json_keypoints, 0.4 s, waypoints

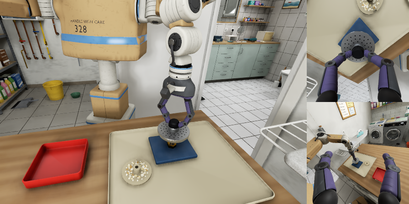R 366 -10 508, 43 88 -21, 83 -47 -31, 126, tips 0 -74 146, 0 74 147. L 429 414 119, 0 0 -100, -37 -93 0, 26, tips 0 22 146, 0 -20 146. Base. Camera 830 407 398, -87 -13 -47, -17 99 3
{"right": {"points": [314.6, -115.4, 532.6, 305.4, 24.8, 530.5, 426.1, -44.1, 485.4], "thumb": [0.0, -74.4, 146.1], "index": [0.0, 73.6, 146.7]}, "left": {"points": [428.9, 414.0, 239.1, 420.5, 392.9, 119.0, 437.2, 435.6, 119.1], "thumb": [0.0, 21.9, 145.8], "index": [0.0, -20.5, 146.3]}, "base": [0.0, 0.0, 0.000]}

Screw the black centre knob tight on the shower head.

{"right": {"points": [314.6, -115.2, 532.5, 305.4, 25.0, 530.5, 426.1, -43.9, 485.5]}, "left": {"points": [429.1, 414.2, 240.9, 421.9, 392.8, 120.9, 436.1, 435.8, 120.9], "thumb": [0.0, 23.4, 145.8], "index": [0.0, -22.1, 146.2]}}
